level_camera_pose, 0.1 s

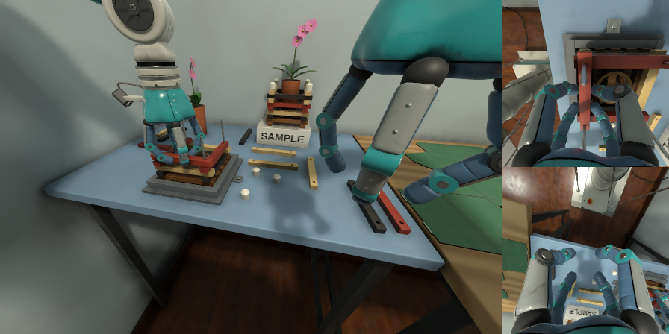R 106 82 117, 0 100 1, -73 -1 68, 44, tips 0 -28 123, 28 0 123, 0 29 123, -28 0 123. L -142 164 296, 0 100 1, -54 -1 84, 28, tips 0 20 122, 21 0 122, 0 -21 123, -20 0 122. Base. Head 12 33. Camera 246, 0 54 84, 100 0 0
R526521279500600501427499568044t500500500i500500500m500500500r500500500 L465541324500600501446499584028t500500500i500500500m500500500r500500500 B500500500 E500500

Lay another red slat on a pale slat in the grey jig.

Ri501500500 L465541324500600501446499584044t500508501i509500501m500492500r492500501 E499500
